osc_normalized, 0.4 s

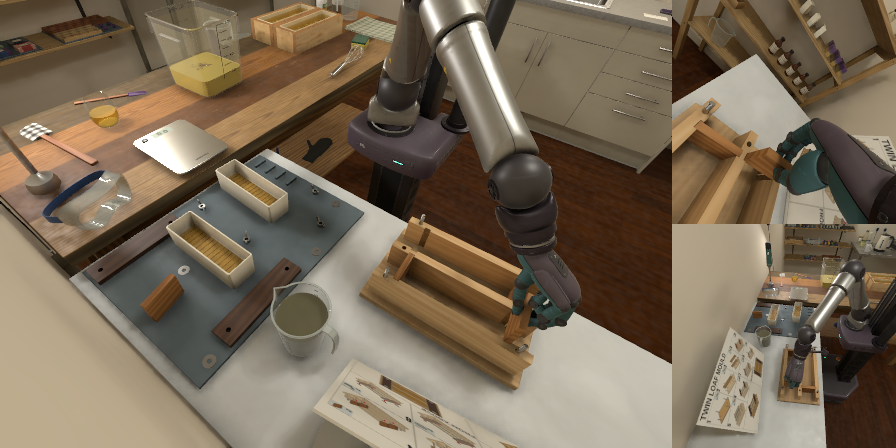R 449 481 134, 24 2 -97, 1 100 2, 7, tips 14 35 125, 24 57 125, 6 58 125, -10 43 56, -22 42 51. Base. Camera 848 344 625, -55 -35 -76, -59 81 5

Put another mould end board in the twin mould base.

[0.003, 0.005, -0.231, 0.000, 0.000, 0.000, 1.00, 0.000, 0.000, 0.000, 0.000, 0.000, 0.000, 0.000, 0.000, 0.000, 0.000, 0.000, 0.000, 0.000, 0.000, 0.000, 0.000, 0.000, 0.000]
